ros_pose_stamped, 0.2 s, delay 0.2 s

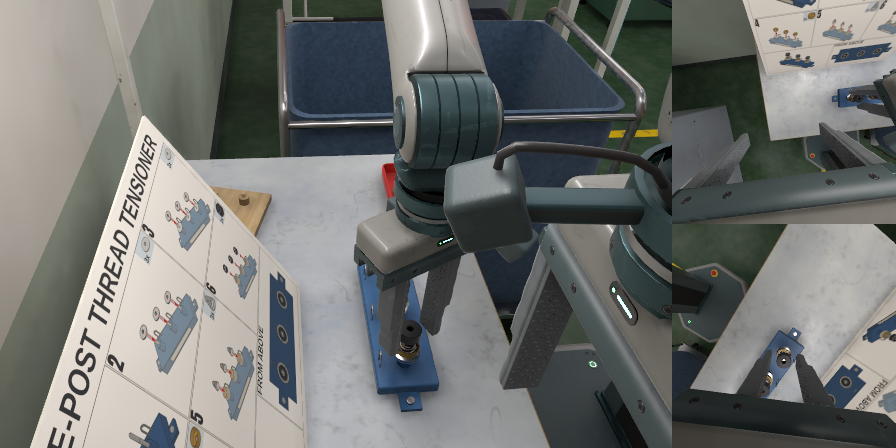R 524 163 74, 0 0 -100, 91 42 0, 44. L 505 404 245, 0 0 -100, 0 -100 0, 128. Base. Camera 656 531 555, -10 -75 -66, -99 10 2
right_pose: {position: {x: 0.5243, y: 0.1633, z: 0.0736}, orientation: {x: -0.537, y: -0.844, z: 0.000, w: 0.002}}
right_gripper: {position: 0.0444}
left_pose: {position: {x: 0.5049, y: 0.4036, z: 0.2453}, orientation: {x: 1.000, y: 0.000, z: -0.001, w: 0.001}}
left_gripper: {position: 0.1280}
base: {forward: 0.0000, left: 0.0000, turn_left: 0.000}

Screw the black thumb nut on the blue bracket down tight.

right_pose: {position: {x: 0.5060, y: 0.1501, z: 0.1367}, orientation: {x: -0.488, y: -0.873, z: -0.001, w: 0.002}}
left_pose: {position: {x: 0.5050, y: 0.4034, z: 0.2453}, orientation: {x: 1.000, y: 0.000, z: 0.000, w: 0.001}}
base: {forward: 0.0001, left: 0.0001, turn_left: 0.000}
